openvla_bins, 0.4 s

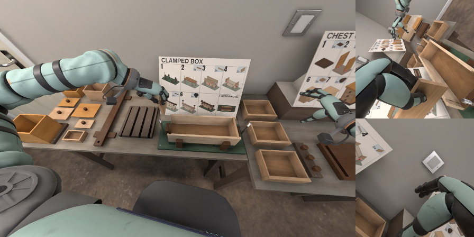R 452 -40 425, 6 1 100, 4 -100 0, 81, tips 13 -10 103, 18 89 104, 3 90 105. L -64 -62 445, 21 40 89, -98 7 20, 4, tips 13 -30 104, 18 -47 105, 3 -47 105. Base. Head 12 48. Camera 551, -2 -58 -81

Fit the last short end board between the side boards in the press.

128 128 128 128 128 128 255 128 128 128 128 128 128 128 128 128 143 173 135 127 132 124 0 128 128 128 128 128 128 128 128 128 128 128 128 128 128
